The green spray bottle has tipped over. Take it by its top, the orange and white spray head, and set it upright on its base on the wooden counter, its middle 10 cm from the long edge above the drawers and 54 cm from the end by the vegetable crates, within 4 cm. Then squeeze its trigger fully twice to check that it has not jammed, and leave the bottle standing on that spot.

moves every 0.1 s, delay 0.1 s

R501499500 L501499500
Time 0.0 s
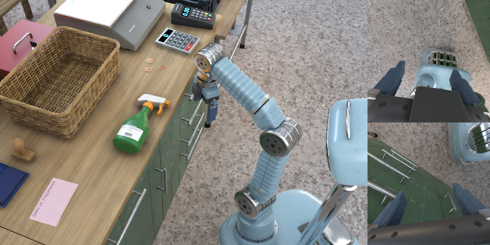C550 R522743468500600500541500409094e575719420 L529743285500600500459500591094e598724296

R501496500 L501496500
R501491500e500492500 L501491500e500492500
R501483500e500483500 L501483500e501483500
R501476500e500477500 L501476500e500477500
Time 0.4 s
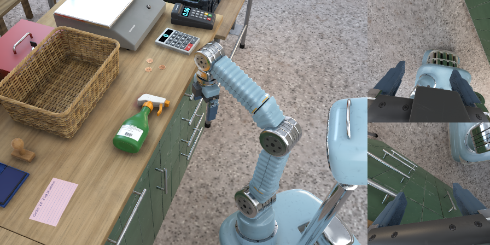C550 R522741468500600500541500409094e575718420 L529741285500600500459500591094e597723296

R501471500e498477502 L501471500e496478500
R501472500e498478502 L500472500e496479501
R501475500e499478501 L500475500e498478500
R501477500e500478500 L501477500e500478500
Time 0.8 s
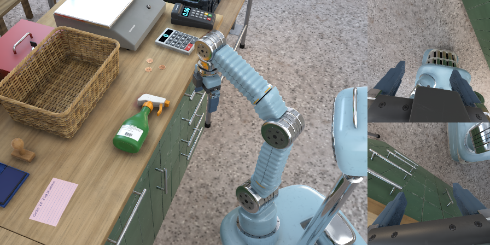C550 R522729468500600500541500409094e575706420 L529729285500600500459500591094e596712296

R501478500e500478500 L501477500e501478500
R501477500e500478500 L501477500e501478500
R501477501e500478500 L501477500e501478500
R501478500e500478500 L501478500e502477500
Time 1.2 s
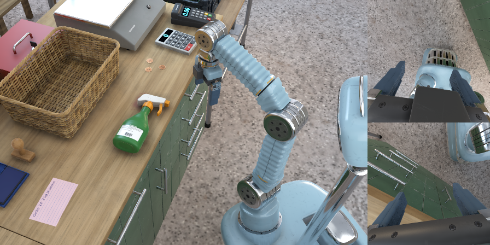C550 R522720468500600500541500409094e575697420 L529720285500600500459500591094e596703296

R501484500e502478497 L501484500e505477499
R501492500 L501492500
hold
hold
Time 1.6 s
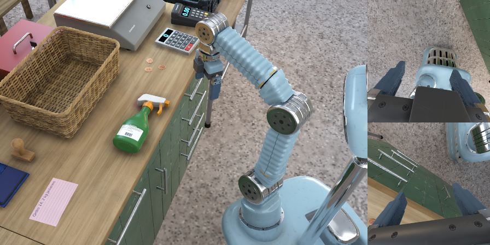C550 R522717468500600500541500409094e576692419 L529717285500600500459500591094e598697296

hold
hold
R501498500
R497497500500498501500 L501498500
R481494499503490503500
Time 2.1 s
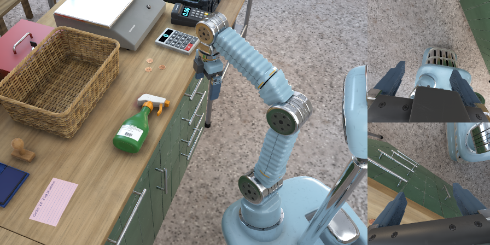C550 R521716468500600500542500409094e575692420 L529717285500600500459500591094e597697296

R452489494506474508500
R422481482509459514500
R409474467509451519500
R417471456508453520500
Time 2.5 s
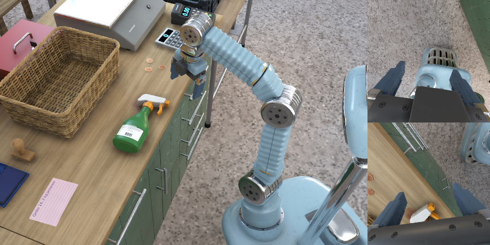C550 R499711462486599506573515433094e571692426 L529717285500600500459500591094e597697296

R442475460505465517500
R470484476502482511500
R490492491
hold
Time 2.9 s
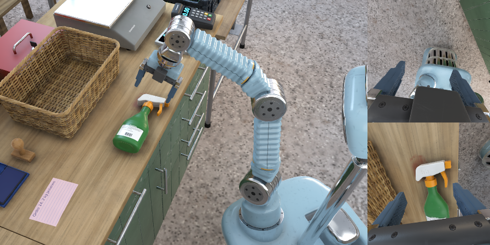C550 R479704449465594501589533469094e563694434 L529716285500600500459500591094e598697296

hold
R501499500500500500500
R500500500500500500460
R498505498500500498460
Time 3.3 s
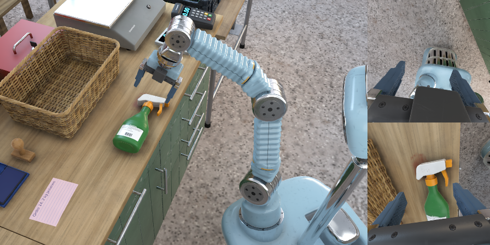C550 R479704449465594501589533469088e563694434 L529716285500600500459500591094e597697296

R496510497500500496460
R494515496499500495465
R494518497499500494500
R494520497499500493500
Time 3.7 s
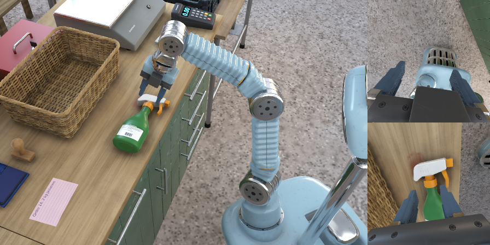C550 R476710448472596501591527468039e561694435 L529716285500600500459500591094e597697296

R495521498498500493500
R497520499498500494500
R498518500498500495500
R498515499
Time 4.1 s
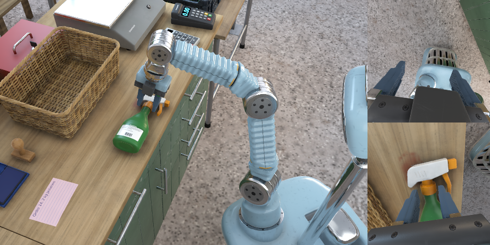C550 R474719447480598498593518468039e557695437 L529716285500600500459500591094e598697296

R498512499
R499508500
R500505500
R500502500
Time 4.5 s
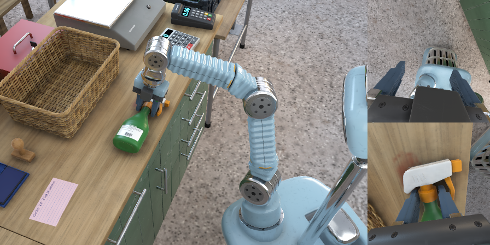C550 R473723447481598498593517468039e558695437 L529716285500600500459500591094e598697296

hold
hold
R501499500500500500461
hold
hold
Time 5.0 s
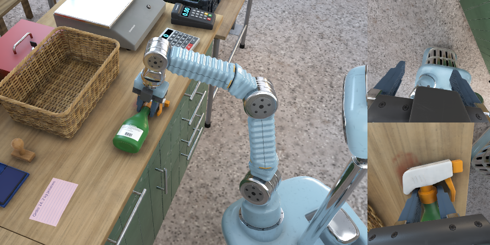C550 R473724447481598498593517468032e558695437 L529716285500600500459500591094e597697296

hold
R501498500501500501500
R500497500503500502500
R500496501506500504500
R499492501509500506500e511496489
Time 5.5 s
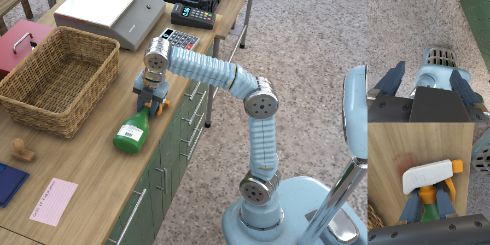C550 R473723447480598500593519468032e559695436 L529716285500600500459500591094e597697296

R500488501512501507500
R500482501514500509500
R501478501515499510500
R501475501517498510500
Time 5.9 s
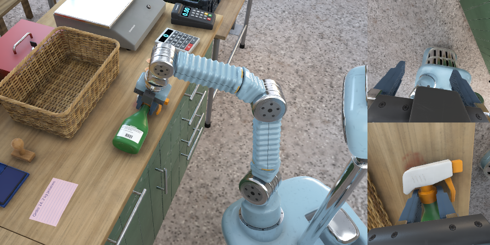C550 R472719447469594517590535473032e566693431 L529716285500600500459500591094e597697296

R501475501517498509500
R500475501516497508500
R500475503516497508500
R499476504517496508500
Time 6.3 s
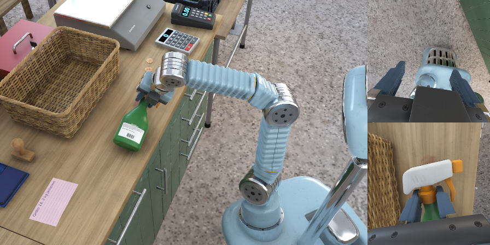C550 R472711448459584536586549485032e570692427 L529716285500600500459500591094e597697296

R500476505517495507500
R499477505517495506500e512499487
R499477506517495505500
R499476507517495504500
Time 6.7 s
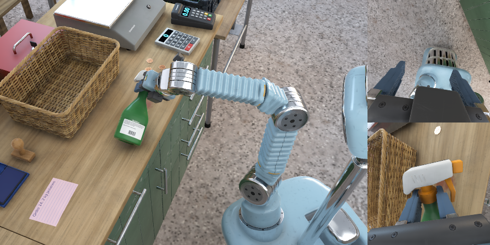C550 R471701450448566554581559506032e577692421 L529716285500600500459500591094e598697296

R499476509517494503500
R498474510518494502500
R497474510518494502500
R497474510517494501500
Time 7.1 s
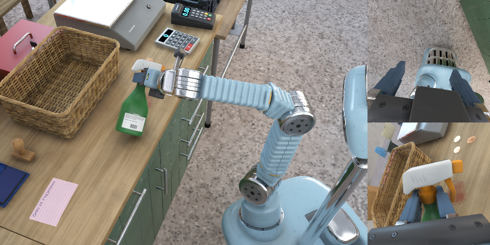C550 R470692454441549564577557528032e580692419 L529716285500600500459500591094e598697296

R498474511517494500500
R498476511517495498500
R498479511518496498500
R498483510516496497500
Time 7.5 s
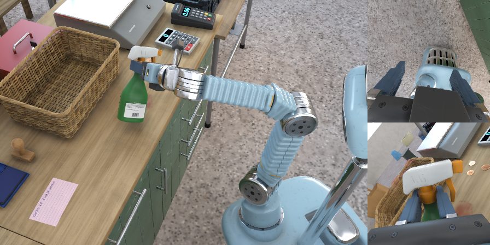C550 R468684458436534569575548545032e580692419 L529716285500600500459500591094e598697296

R499486509515496497500
R499489507512497497500
R500493505509498498500
hold
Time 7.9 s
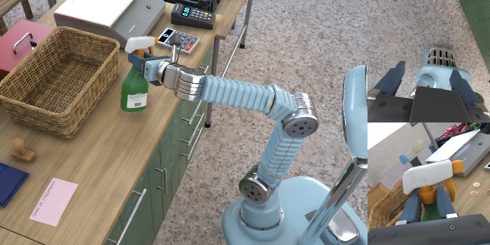C550 R467678462434520572574532559032e582692418 L529716285500600500459500591094e598697296

hold
R501498499500500501500
hold
hold
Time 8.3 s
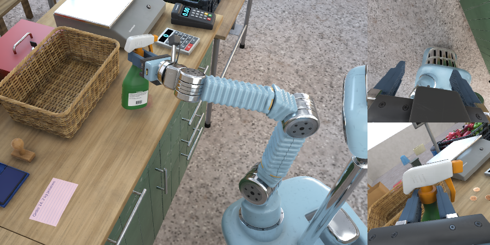C550 R467678463434518572574530560032e582692417 L529716285500600500459500591094e598697296

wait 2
R502497500
R503496501
R503495501
Re499500496
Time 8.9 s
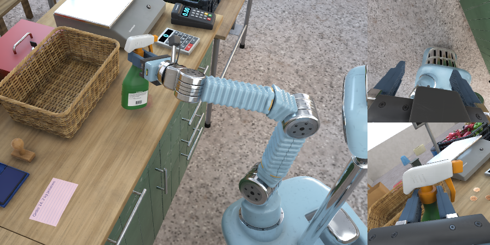C550 R467678463434518573574530560032e582692418 L529716285500600500459500591094e598697296

hold
hold
hold
R501497502505500499500
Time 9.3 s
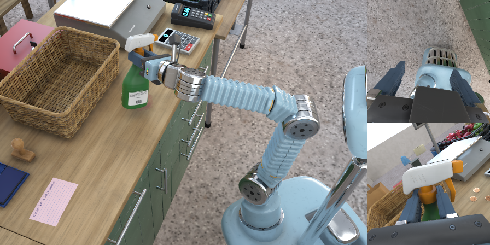C550 R467678463434518572574530560032e582692417 L529716285500600500459500591094e598697296

R500496504510500497500
R500498506515499495500
R500500506517499494500
R501504505517499494500
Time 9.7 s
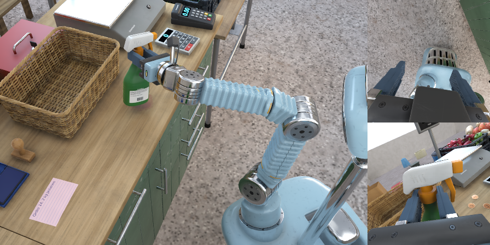C550 R467678465434510574575517564032e583692414 L529716285500600500459500591094e598697296

R500507503515499495500
R501509502509499497500
R501510501504499498500
R502508501
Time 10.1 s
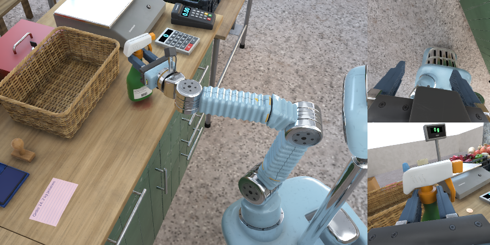C550 R466681466433500574574501567032e584693410 L529716285500600500459500591094e598697296

R501505500
hold
hold
hold
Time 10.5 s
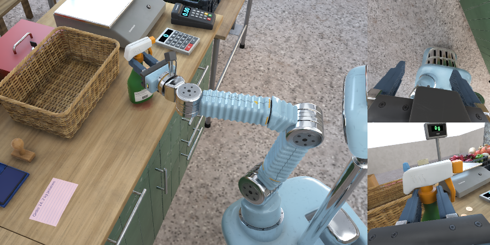C550 R466684466433500574574500567032e584693409 L529716285500600500459500591094e598697296

R501500500500500500510
R501500500500500500507
hold
hold
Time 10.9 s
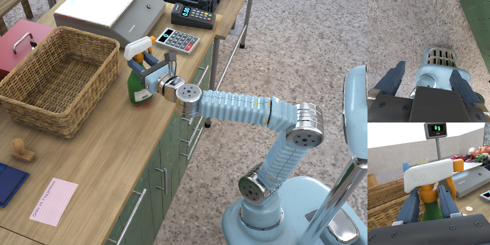C550 R466684466433500574574500567039e584693409 L529717285500600500459500591094e597697296

R503498499500502500500
R505497497500505500500
R507497494500506500500
R508498491500507500500
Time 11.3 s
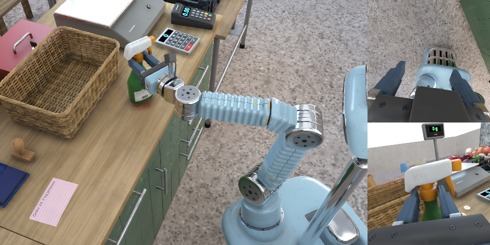C550 R467684465436500577577500564039e584693408 L529716285500600500459500591094e597697296

R509499490500506500500
R508499489500506500500
R507499492
R504498496500502500500
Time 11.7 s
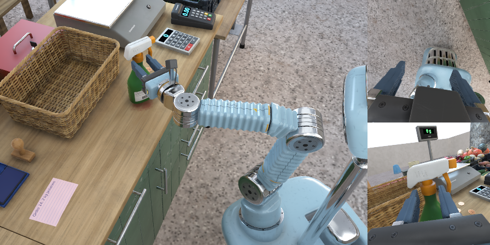C550 R471684460443500582582500557039e583693405 L529716285500600500459500591094e598697296

hold
R500499500
hold
hold
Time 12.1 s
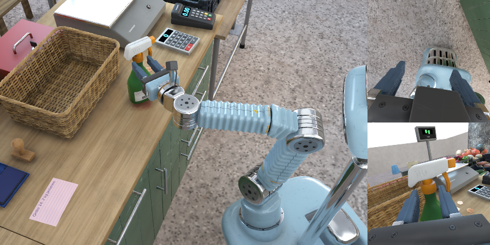C550 R471684460444500583583500556039e583693405 L529716285500600500459500591094e598697296

R502499501500500500540
R505499503500501500540
R507500505500501500538
R506501509499501500500
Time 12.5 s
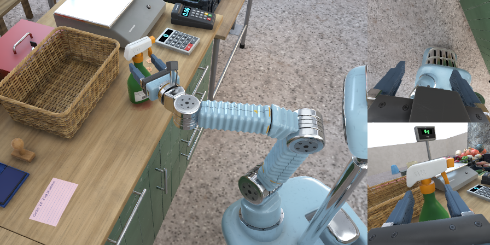C550 R472684461444500583583499556069e583693405 L529716285500600500459500591094e598697296

R502502512499501501500
R497501515500501501500
R494500515
R494499514
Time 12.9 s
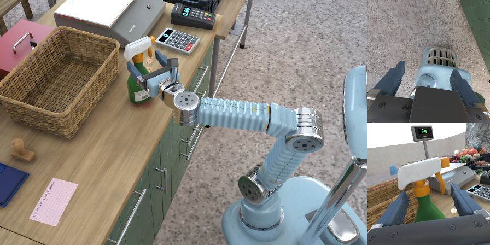C550 R471685466445500584584500555085e582693406 L529716285500600500459500591094e597697296

R495499511
R497498507
hold
hold
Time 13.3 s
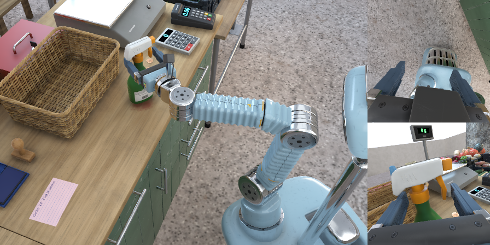C550 R469685469445500584584500555085e580692408 L529716285500600500459500591094e598697296

R501499500
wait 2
R501499500500500500460
R501499500500500500460
R501499500500500500460
R501498501500500500460
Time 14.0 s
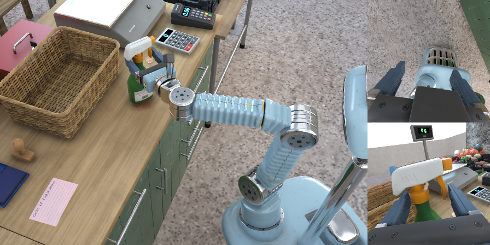C550 R469685469445500584584500555063e580692408 L529716285500600500459500591094e597697296

R502498501500501499490
R502498500500500500490
R501498500500500500490
R501498500500500500490
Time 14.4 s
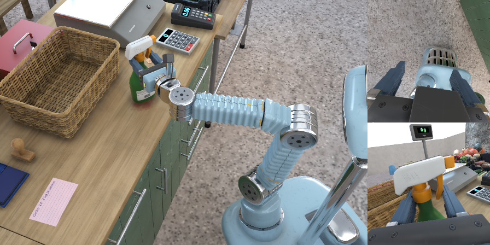C550 R469685469445500584584500555052e580692408 L529716285500600500459500591094e598697296

hold
hold
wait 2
R501498500500500500534
hold
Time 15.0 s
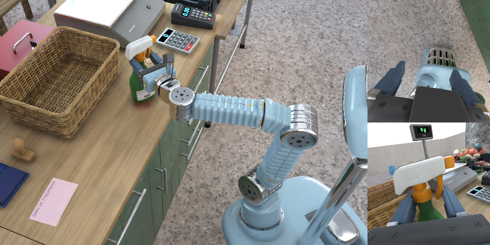C550 R469685469446500584584500554052e580692408 L529716285500600500459500591094e598697296

hold
hold
hold
hold
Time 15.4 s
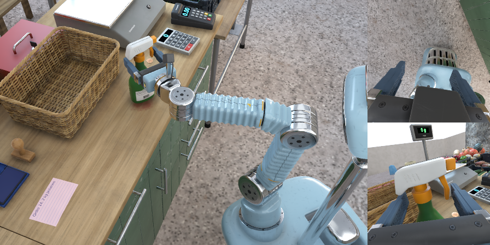C550 R469685469446500584584500554086e580692408 L529716285500600500459500591094e598697296

hold
hold
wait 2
R501498501500500500460
R501498501500500500460
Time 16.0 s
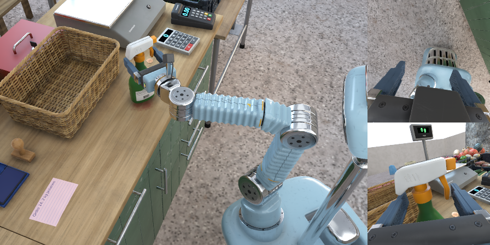C550 R469685469446500584584500554086e580692408 L529716285500600500459500591094e598697296

R501499500500500500460
R501499500500500500460
R502499501500500500490
R501499501500500500490
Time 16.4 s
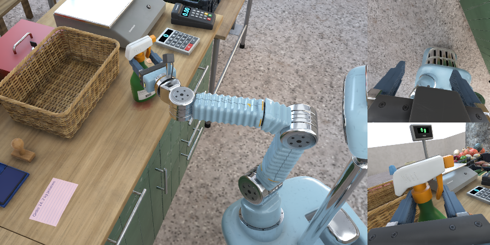C550 R469685469446500584584500554052e580692408 L529716285500600500459500591094e598697296

R501499500501500500490
R501499500501500500490
hold
R500499501500500499500
